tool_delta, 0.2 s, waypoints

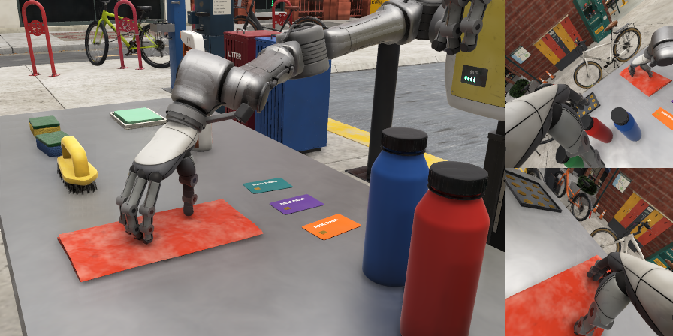R -128 346 695, 0 100 0, -59 0 -81, 86, tips 10 0 134, 25 102 136, 6 102 135, -11 103 131. L 257 54 565, 0 100 0, 87 0 50, 104, tips 9 10 133, 25 -112 135, 6 -113 135, -11 -113 131. Camera 374, 0 35 94, 100 0 0

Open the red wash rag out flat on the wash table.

R500500506500500500501t500500500i500500500m500500500r500500500 L500500500500500500500
